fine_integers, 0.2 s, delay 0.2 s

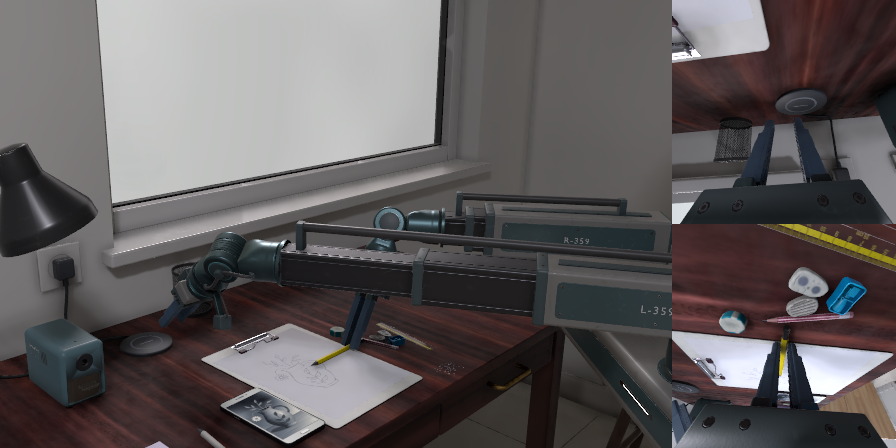R 561 -163 18, 32 35 -88, -73 68 0, 10. L 898 -167 64, 51 -52 -69, 71 70 0, 28. Camera 626 1094 608, -3 -96 -27, -100 2 1
56124,-16302,1760,-10742,24494,2655,971,89849,-16728,6355,9145,21768,-3942,2774

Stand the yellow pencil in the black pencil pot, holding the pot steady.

57006,-17011,2094,-10629,24218,2802,0,89900,-16741,6322,9149,21779,-3938,2774
